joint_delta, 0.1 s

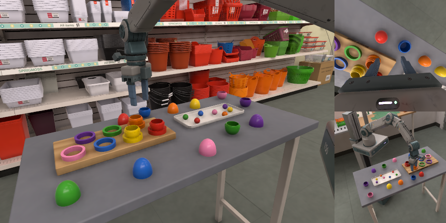R joints -7 60 -38 65 36 66 -31, 701 -133 91, -1 0 -100, 0 -100 0, 60. Torso joints 537. Base. Camera 291 424 304, 44 -82 -36, -89 -46 -4

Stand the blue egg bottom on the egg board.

R553542510422500522494500 B500500500
